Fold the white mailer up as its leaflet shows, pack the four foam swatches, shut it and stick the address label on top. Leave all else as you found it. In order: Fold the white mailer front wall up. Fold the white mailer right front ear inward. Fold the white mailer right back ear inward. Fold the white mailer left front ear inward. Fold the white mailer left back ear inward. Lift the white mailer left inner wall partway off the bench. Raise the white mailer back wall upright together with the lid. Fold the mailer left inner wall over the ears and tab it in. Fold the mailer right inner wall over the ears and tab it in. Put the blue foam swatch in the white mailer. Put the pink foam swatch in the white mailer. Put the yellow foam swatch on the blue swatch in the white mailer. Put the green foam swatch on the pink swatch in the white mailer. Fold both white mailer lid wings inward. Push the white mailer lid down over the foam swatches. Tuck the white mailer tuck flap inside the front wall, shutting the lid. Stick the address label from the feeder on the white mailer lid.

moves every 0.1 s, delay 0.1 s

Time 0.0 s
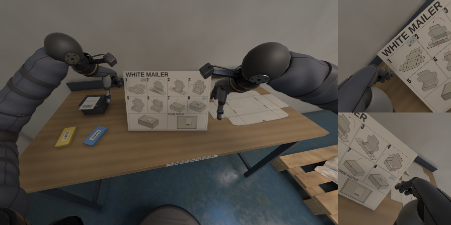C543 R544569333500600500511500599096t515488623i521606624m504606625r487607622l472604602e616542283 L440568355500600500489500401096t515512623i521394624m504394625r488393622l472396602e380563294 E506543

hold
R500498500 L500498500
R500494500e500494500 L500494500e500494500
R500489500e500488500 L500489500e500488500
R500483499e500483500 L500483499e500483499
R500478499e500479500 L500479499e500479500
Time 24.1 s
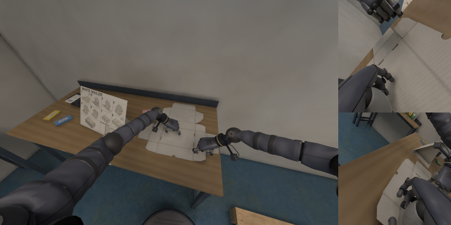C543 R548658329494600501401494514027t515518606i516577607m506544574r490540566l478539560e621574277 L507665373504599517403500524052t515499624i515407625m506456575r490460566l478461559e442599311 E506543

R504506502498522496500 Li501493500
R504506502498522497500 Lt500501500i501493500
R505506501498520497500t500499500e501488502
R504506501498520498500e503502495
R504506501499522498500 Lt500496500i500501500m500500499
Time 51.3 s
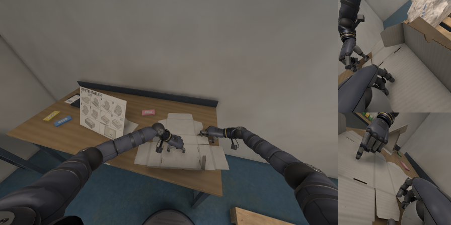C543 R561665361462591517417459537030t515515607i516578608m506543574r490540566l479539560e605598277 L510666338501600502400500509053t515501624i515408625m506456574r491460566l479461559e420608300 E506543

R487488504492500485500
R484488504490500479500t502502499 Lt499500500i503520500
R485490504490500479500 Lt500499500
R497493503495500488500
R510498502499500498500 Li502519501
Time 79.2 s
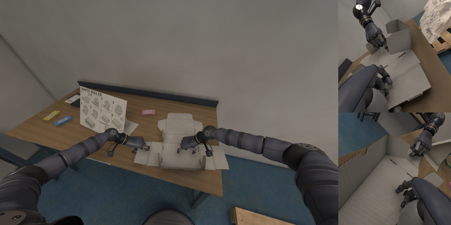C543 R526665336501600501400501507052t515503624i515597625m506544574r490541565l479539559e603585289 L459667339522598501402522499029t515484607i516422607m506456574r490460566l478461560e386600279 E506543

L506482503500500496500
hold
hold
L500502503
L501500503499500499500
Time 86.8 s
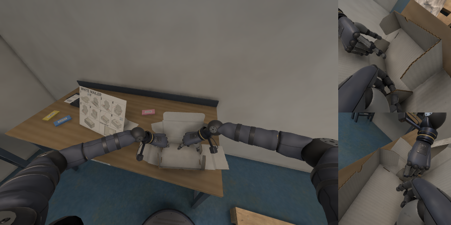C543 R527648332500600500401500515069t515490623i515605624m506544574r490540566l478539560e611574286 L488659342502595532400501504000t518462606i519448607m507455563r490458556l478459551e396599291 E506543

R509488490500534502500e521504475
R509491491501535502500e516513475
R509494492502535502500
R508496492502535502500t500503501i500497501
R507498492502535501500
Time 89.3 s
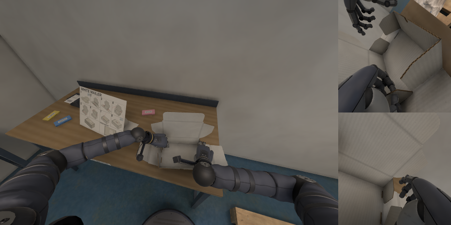C543 R537643318507598519537479591096t514470613i520625611m504602617r486579615l476560601e604605270 L488660342502595532400501504000t518462606i519448607m507455563r490458556l478459551e396599292 E506543

Rt499498497m500510495r502517493l499526484
Rr501510494l502507493
R501507498501500499500t501504504i500495504m500498503r500502501l502501499
R501520495503499499500m500496504
R501525497503499499500t501504504
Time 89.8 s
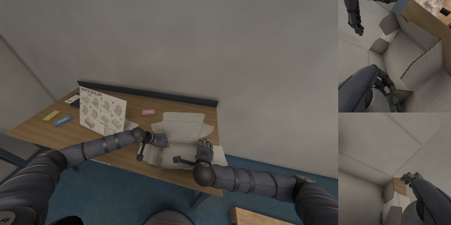C543 R537645317508598521536478590096t515466609i521627610m504628611r488628607l470622587e604606268 L488660342502595532400501504000t518462606i519448607m507455563r490458556l478459551e396599292 E506543

R501519504501500499500t500503502i500497502m500499500
R501510511499500500500t500501501i500500501m500499501e499498504
R500504515498500501500t500501500i500499500
R500501516497500501500t500499500i500500499
R501501516497500501500
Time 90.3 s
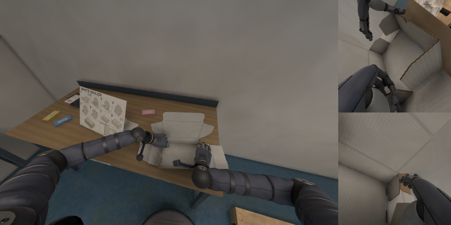C543 R538652320508597521536477591096t515468611i521624612m504625613r488626609l470621588e604607269 L488660342502595532400501504000t518462606i519448607m507455563r490458556l478459551e396599292 E506543

R501503513496500501500t501502502i500501500
R501506509495500502500t502502501
R501508505494500502500
R501508503494501502500
R501507502495501502500t502502502
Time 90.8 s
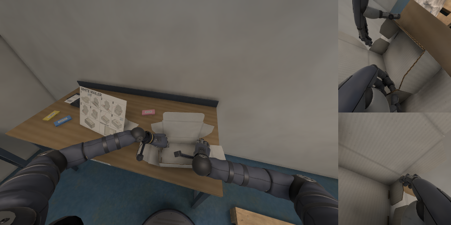C543 R538653325505599512536487593096t514467610i521625612m504625613r488626609l470621588e604605271 L488660342502595532400501504000t518462606i519448607m507455563r490458556l478459551e396599292 E506543

R500507501t503503502
Rm500500501
hold
Rt503503502
Lt501492496i501508496
R501506501t503503502m500499502 Lt500500499i500501500
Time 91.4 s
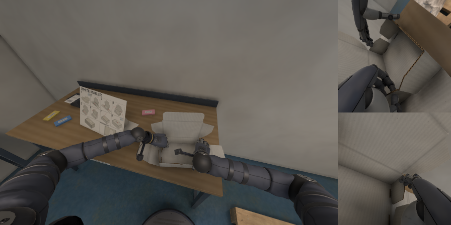C543 R538654325503600509537491593096t514468611i521625612m504626612r488626609l470621588e604605271 L488660343502595532400501504000t518462606i520448607m507455563r490458556l478459551e396599292 E506543

Lt500502500i500498500
Rt504503502 Lt500503500i499497500
Lt500504502i499496500
Lt500507501i498490500m500501503r500501502l500501501
Rm501498502 Lt500508500i498489500m500501504r500503503l501503503
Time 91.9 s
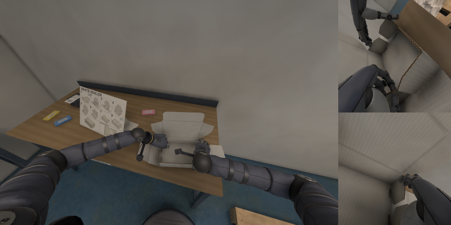C543 R538653325503600509537491593096t515469612i521625612m503626612r488626609l470621588e604605271 L488660342501595531400500504000t518465606i520446607m507454562r490458556l478459551e396599292 E506543

Rm502497502 Lt500505500m500501508r500501506l501501505
Lm499501513r500501504l501501504
Rt502502501m502497503 Lm499501513r500500503
Rm501496503 L499491502499500500500t499508501i499491500m499498511r500500502l500500502
L498470503t497513504i497483506m500498511r500500502l500500502
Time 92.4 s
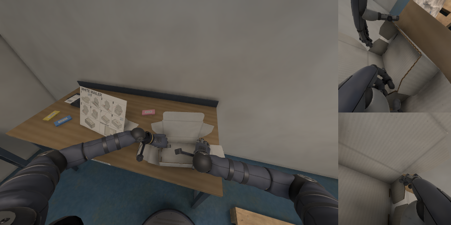C543 R538653326503600509537491592096t516469612i521625612m504627612r488626609l470621588e604605272 L488659342502595532400501504011t518472607i518434607m506457571r490460562l479461556e395599292 E506543

Rt501502501 L492455502496501496500t497515510i497482511r500500502
Rt501502501m501494503 L481453497490502490500t497512509m500501498r500500502l500500502
L470459494486502486500t499507505m500501495r500500502
Rt500502501m501493503 L466464494484502484500t500504502
Rt500501501 L461472494484503483500m500500498
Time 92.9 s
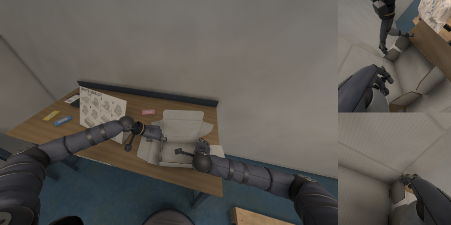C543 R538653326503600509537490592096t516469611i521625612m505627612r488626609l470621588e604605271 L479637339516597517401516505040t514491617i515415618m506456576r490460565l478461559e383587287 E506543

Rm500493503 L456481494486503483500t501501501
Rm500493504 L451495494490502484500
Rm500493504 L447511495495501486500
Rt500501501m500492504 L446521496498500488500
L446524496499500489500
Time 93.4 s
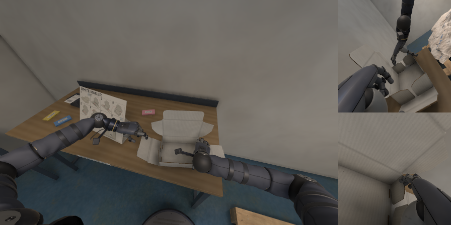C543 R538653326503599509537490592096t515468611i521625612m505627612r488626609l470621588e604605271 L455633335544590499410544503041t515492618i515415618m506456575r490460566l478461559e373586273 E506543

L459519497499500491500
Rt500501500 L480510499
Rm499491504
hold
hold
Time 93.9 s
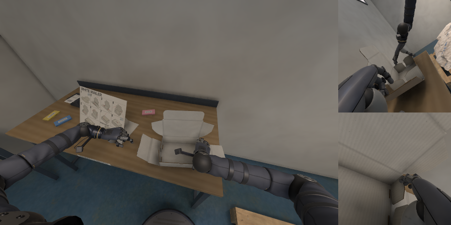C543 R538653326503599509537490592096t514467610i521625612m504626612r488626609l470621588e604605271 L441639334553585499415553503041t515492618i515415618m506456575r490460566l478461559e373587269 E506543

Rt501503502
hold
L501500499e498496500
Rt501502501
L500500500
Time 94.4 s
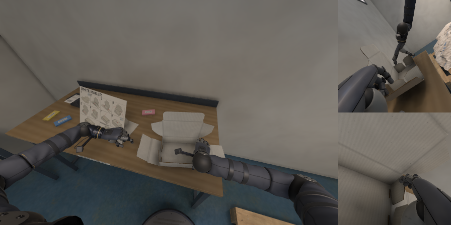C543 R538653326503600509537490592096t515468610i521625612m503625613r488626609l470621588e604605271 L442639334553585499415553503041t515492618i515415618m506456575r490460566l478461559e372586269 E506543

hold
hold
Rm501493503
Rt501502501 Lt500501500i501499501m500500501
Lt501505503i502493504m500499513r500501505l501500502
Rt501501501 Lt502512506i504486506m499485535r499500526l502504514
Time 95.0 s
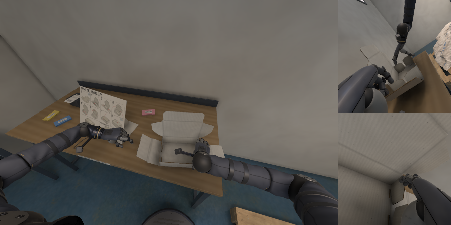C543 R538653326503600509537490592096t515467609i521625612m504625613r488626609l470621588e604605271 L441639334553585499415553503044t515494618i515412620m506457578r490460567l478461560e372586269 E506543

Lt498516505i505484504m498454546r497469552l499488540
Lt498514502i505488501m499442535r497438548l493454546
Lt501507500m499454514r499444528l492433525
Rm500494504 Lt501503499m500478501r500466504l492447502
Lm500492499r500486498l499477494
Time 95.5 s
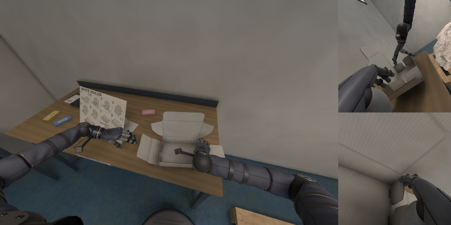C543 R538653326503600509537490592096t515467610i521625612m504624613r488626609l470621588e604605271 L441639334553585499415553503096t516511623i521394624m504398626r488405624l472409608e372586269 E506543

Rm500495504 Lr500490498l500493496
Rm500495503 Lr500494499
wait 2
Ll500497498
hold
Rm500495502
hold
Rt500501501
hold
Rt500502501
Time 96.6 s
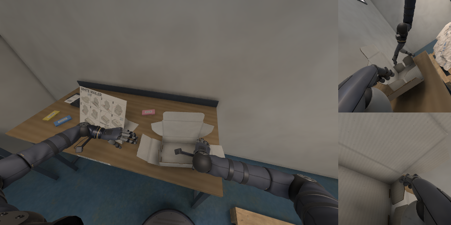C543 R538653326503600509537490592096t514466609i521625612m504625613r488626609l470621588e604605271 L441639334553585499415553503096t515512623i521394624m504393625r488393622l473399604e372586269 E506543

hold
hold
hold
hold
hold
hold
hold
Rt501502501
hold
hold
hold
hold
Rm501495503
Rt501502502
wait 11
R500506499499500500500
R500505499501500499500m500495504
Rm500495503
R501504499
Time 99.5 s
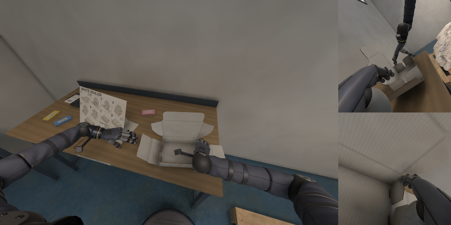C543 R538653325504599511537488592096t514467610i521625612m504624614r488626609l470621588e604605271 L441639334553585499415553503096t515512623i521394624m504393625r488393622l473398603e372586269 E506543

Rt502502501
Rm499496501
Rm499497501
hold
Rm500498501
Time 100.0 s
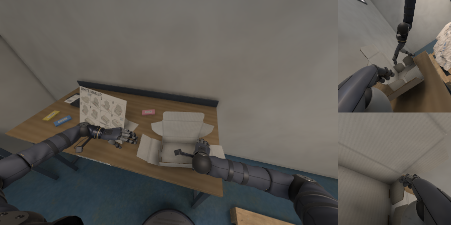C543 R538653325504599511537489592096t515466609i521625612m504624614r488626609l470621588e604605271 L441639334553585499415553503096t515512623i521394624m504394625r488393622l473398603e372586269 E506543

hold
Rm500498501
Rm500498501
hold
Rm500498501
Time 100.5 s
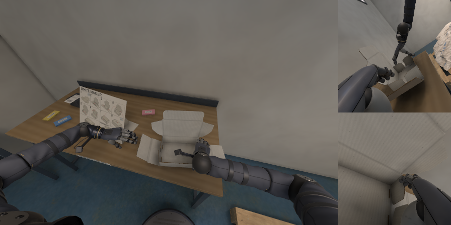C543 R538653325504599511537489592096t515466609i521625612m504625613r488626609l470621588e604605271 L441639334553585499415553503096t515512623i521394624m504393625r488393622l473397603e372586269 E506543

hold
Rm500497501
Rt501502502
Rm500497501
Rm500497501
hold
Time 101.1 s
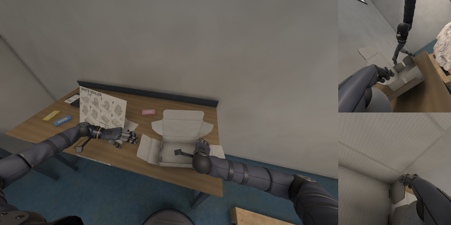C543 R538653325504599511537489592096t515467610i521625612m504626613r488626609l470621588e604605271 L441639334553585499415553503096t515512623i521394624m504393625r488393622l472397603e372586269 E506543

hold
Rt500501500m500496501
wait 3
Rm500497502
hold
hold
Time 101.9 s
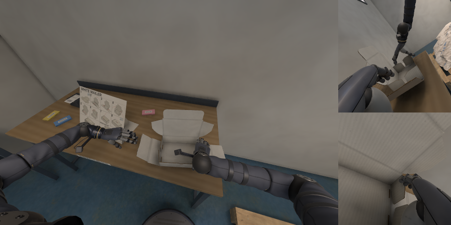C543 R538653325504599510537489592096t514466609i521625612m504625612r488626609l470621588e604605271 L441639334553585499415553503096t515512623i521394624m504393625r488393622l472397603e372586269 E506543

hold
hold
Rm499497502
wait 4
Rm500496502
hold
Rt501503502m501496502
hold
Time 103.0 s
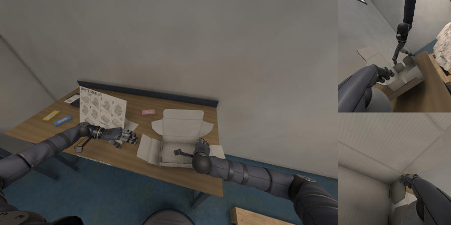C543 R538653325504599511537489592096t514466609i521625612m503625613r488626609l470621588e604605271 L441639334553585499415553503096t515512623i521394624m504393625r488393622l472397603e372586269 E506543

hold
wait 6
Rt502502502
Rm500496503
hold
hold
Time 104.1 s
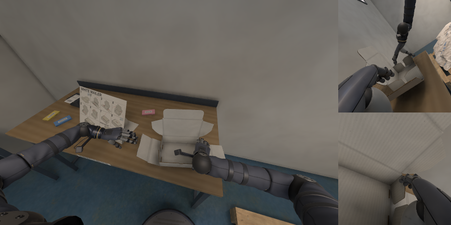C543 R538653325504599511537488592096t515467611i521625612m504625613r488626609l470621588e604605271 L441639334553585499415553503096t515512623i521394624m504393625r488393622l472397603e372586269 E506543

Rm500496502
hold
hold
hold
Rt500501501
hold
Rm500496501
Rt501501500
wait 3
Rt501503502
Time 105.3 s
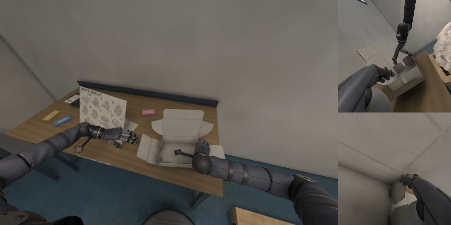C543 R538653325504599511537489592096t515467610i521625612m504625613r488626609l470621588e604605271 L441639334553585499415553503096t515512623i521394624m504393625r488393622l472397603e372586269 E506543

Rm500495502
L498505501500501498500t500498501i500503501m500503500r500503500l500501500
L495516504500501495500
Rm500496502 L494525505499501493500t500495501i500505501m500505500r500505500l500502501
L496528505499501493500t500492502i499505501m500500501l499500500
L502526503500501495500t500495500i500504500m500503500l499501501
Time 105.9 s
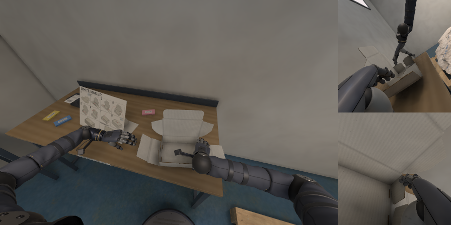C543 R538653325504599511537489592096t515467610i521625612m504625613r488626609l470621588e604605271 L440646335559581497419559503095t515508624i521399625m504398625r488398622l473401605e375591270 E506543

L511523501t500495501i500502501m500502500r500503500
L518516500t500490502i500505501m500504500r500505500l500501501
L523505499t500498500i500503500m500505500e504503503
Rm500497502 L525494499500500498500t500498499i500503499m500505500r500505500l500503501e501500502
L525487499500500494500t500502499i500502499m500505500
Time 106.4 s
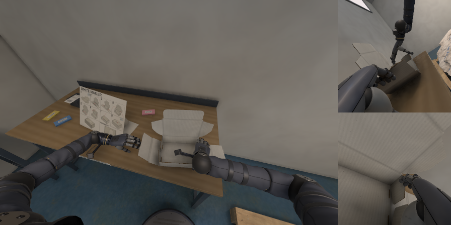C543 R538653325504599511537489592096t515467610i521625612m504625613r488626609l470621588e604605271 L449653335562578497422562504080t515499625i521405626m504403625r488404622l473405607e381599273 E506543

Rt501502501 L526484499499500492500t500499500i500503500m500505500r500503500l500501500
L526483499499500493500t500494501i500503501m500502500r500502500
L527484500500500495500t500489501i500506501m500502500r500502500l499498500e507511497
L529486499500500497500t500483500i500508501m500503500
L530489499i500507500r500502500l499499500
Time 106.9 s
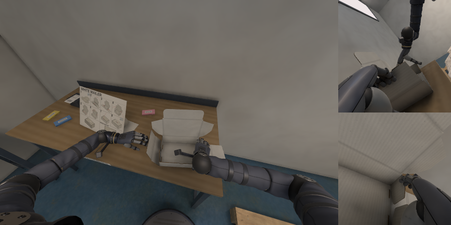C543 R538653325504599511537489592096t515467609i521625612m504625613r488626609l470621588e604605271 L464644334570571496429570504063t515489626i521412626m504409625r488408622l472408608e384603272 E506543

L530491499t500488498i500507499m500504499
Rt501502501 L532493499t500512499i500496499m499500500r500502500
L532496499m500499500
L532501499t500513500i500495500m500499501r500502500l500501500e511507508
L531507499e513508508
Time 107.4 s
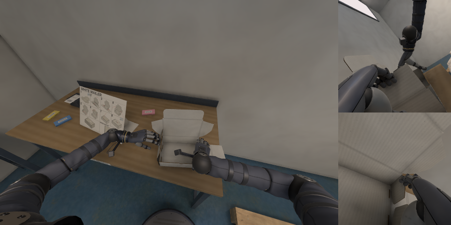C543 R538653325504599511537489592096t514466609i521625612m504625613r488626609l470621588e604605271 L480641333570571496429570504067t515494624i521413626m504411625r488410622l472409608e389606275 E506543

L529513499500500503500t500499500m500502500r500502500l500502501e513507509
L525517499501500509500i500499500
Rt501502502 L519518499501500516500t500498500r500503500l500503501
L513516500501500520500t500493500i500503500m500501500
L508513501501500521500t500486500i500507500m500503500r500504500l500504500
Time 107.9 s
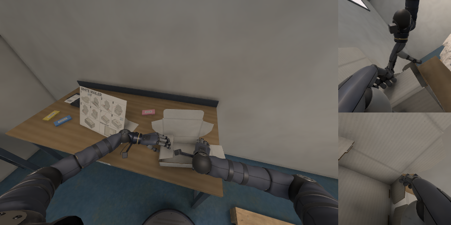C543 R538653325504599511537488592096t515467610i521625612m504625613r488626609l470621588e604605271 L491650332555584497416555505063t515492624i521413626m504414625r488414622l472412610e393605282 E506543

L505512501501500521500t501477498i500512500m500506500
Rt501501500 L504511500500500517500t500485499i500508500m500505500r500504500l500504500
L503508500t500492499m500507500r500504500l500503500
L502504500500500502500t500501500i500502499m500502500r500506500l500505500
Rt501500500
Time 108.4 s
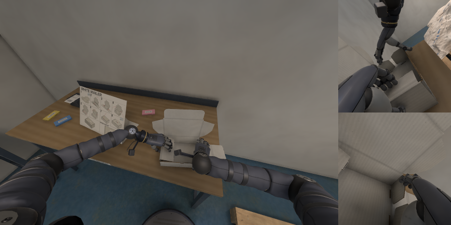C543 R538653325505599511537488592096t514467609i521625612m504626613r488626609l470621588e604605271 L492653332534594498406534505046t515481624i521420626m504419625r488419622l472418610e394599289 E506543

L501502500
Rt501500500m500495502 L501504500499500502500t501500500i500500501r499500500
L501507500500500507500t500499500r500498500l500499500
Rt501500500 L501509500500500511500t500497500i500501500r500503500l500502500
L501509500500500511500t500493499i500504499m500502500r500503500e505491513
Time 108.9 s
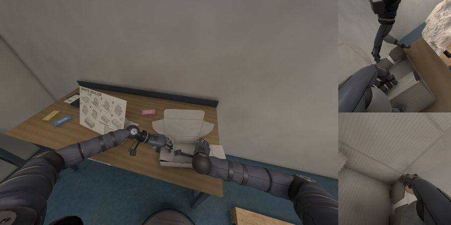C543 R538653325505599511537488592096t515466608i521625612m504625613r488626609l470621588e604605271 L492656332525597499403525505048t515483624i521420626m504420625r488422622l472421609e395598292 E506543

L500509501500500509500e505492511
R500504499i500499500m500497501r500499501 L499508501500500508500t500494499i500504500m500503500l500502500
Rt500504503i500497502m500499501r500494505l501495505 L499508500500500508500r500501500l500502500
Rt500505504i500497502 L499508500500500507500i500503500m500502500r500502500l500503500
Rt500506504i500497502 L498507501500500506500t500497500i500504500m500502500
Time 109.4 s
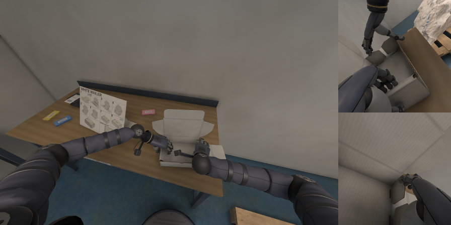C543 R538654325505599512537488592096t515468610i521622613m504626612r488621613l471617592e603605271 L491659332511599499401511505038t515477623i521424625m504423625r488425622l472424609e397595296 E506543

Rm500497502r500498501 L497507501500500505500t500497500m500502500r500502500l500502500
Rt500502502r500498501l500499501 L498505501500500506500t500497500i500503500
Rt500501501 L498502501500501508500t500496500i500503500m500502500l501502500
Ri500501500 L499499501501502508500i500503500m500502500r500501500l501502500
Rt500500499 L498499501500501506500t500497500i500504500m500502500l500502500
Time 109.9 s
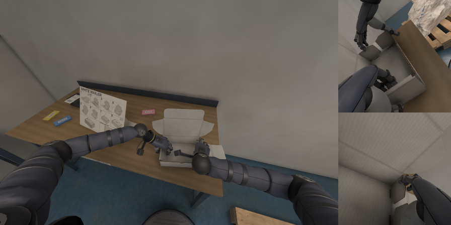C543 R538654325505599512537488592096t515470612i521621614m504627612r488618615l471615594e603605271 L490661332500600500400500506032t515473623i521426625m504425625r488427622l472427609e399594298 E506543

Rt500499500 L498498501500501502500t500498500m500503500l500503500
L497498500500501497500t500498500i500505499r500501500
Rt500500501 L495498500499500494500t500498500m500503500l500502500
L494499501499500492500i500505499l500502500
Ri500502498m500498501r500507494l499506494 L494498501500500490500t500497499i500505499m500503499r500501500
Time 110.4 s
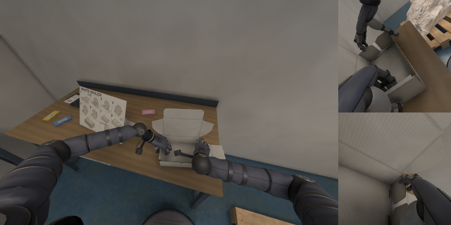C543 R538654325505599512537487592096t515469612i521622614m504627612r488618615l471615594e603605271 L488660332502600499400502507028t515470623i521428625m504427625r488428622l472430609e398593298 E506543

L495498501500500490500t500496499i500505499m500503499
L495498501499500490500t500495499i500506499m500503499r500501500
L497498501499500491500t501495499m500503500r500501500
L498498500500500493500t501494498i500506499r500502500l500501500
L499497500500500495500t501493498i499507499m500504499
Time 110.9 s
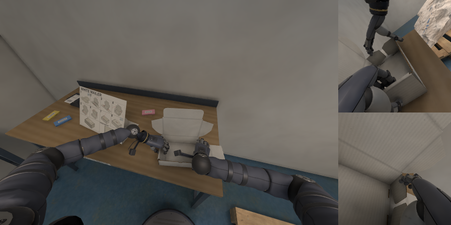C543 R538654325505599512537487592096t515469612i521624612m503628611r488625609l470621588e603605271 L487659332519598498402519507023t515468623i521430625m504429625r488429622l472432609e394596293 E506543

L499497500t501492498i499507499m500504499r500502500l500502500
L500497500t501491498i499508499m500504499
Lt501490497i500508498m500504499r500502499
Ri500498502m501496503r500492506l501493507 Lt502489497i500508498m500504499r500502499l500502500
Lt502488496i500509498
